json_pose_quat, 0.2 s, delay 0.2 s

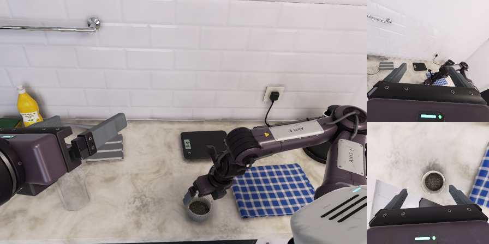R 407 -261 116, 30 6 -95, -36 -92 -17, 110. L 436 52 592, 31 -91 -27, -87 -39 32, 110. Camera 147 181 843, 49 -60 -64, -74 -67 5
{"right": {"position": [0.407, -0.261, 0.116], "rotation": [0.058, -0.968, 0.197, -0.144], "gripper": 0.110}, "left": {"position": [0.436, 0.052, 0.592], "rotation": [0.430, 0.716, -0.348, 0.426], "gripper": 0.110}}

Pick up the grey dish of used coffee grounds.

{"right": {"position": [0.392, -0.266, 0.100], "rotation": [-0.003, -0.957, 0.208, -0.202]}, "left": {"position": [0.436, 0.051, 0.592], "rotation": [0.430, 0.715, -0.349, 0.426]}}
